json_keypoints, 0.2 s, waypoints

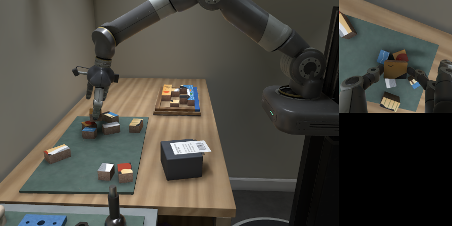R 797 -36 104, 22 2 -98, 27 -96 4, 58, tips 0 -42 176, 30 116 164, 0 39 178, -30 117 163. Base. Camera 457 1046 527, 5 -93 -37, -100 -5 0
{"arm": {"points": [770.2, -38.8, 221.2, 785.9, 1.2, 102.5, 807.3, -73.9, 105.8], "thumb": [0.0, -42.0, 175.8], "index": [30.3, 116.0, 164.5], "middle": [0.0, 39.4, 177.9], "ring": [-30.3, 117.0, 163.5]}, "base": [0.0, 0.0, 0.000]}

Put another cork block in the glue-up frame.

{"arm": {"points": [733.4, -80.5, 221.4, 750.2, -47.9, 102.8, 767.3, -109.0, 105.4], "thumb": [0.0, -39.3, 175.6], "index": [30.3, 119.6, 161.5], "middle": [0.0, 37.0, 177.3], "ring": [-30.3, 115.7, 163.8]}, "base": [0.2, 0.0, -0.001]}
